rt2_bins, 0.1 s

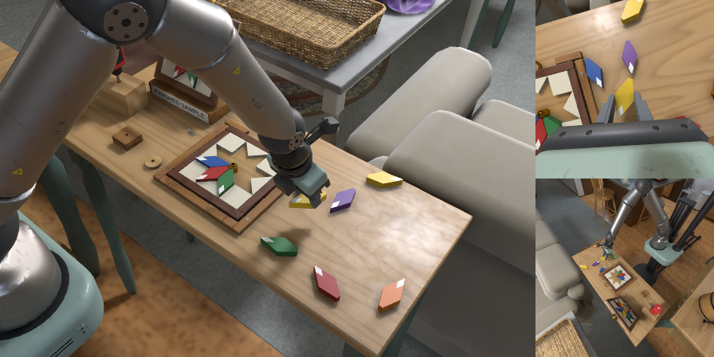R 524 -214 78, 33 -6 -94, -17 -99 0, 33. Base. Camera -35 -566 809, 54 44 -72, 63 -78 0

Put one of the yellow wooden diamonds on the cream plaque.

0 128 138 128 129 128 155 201 128 128 128
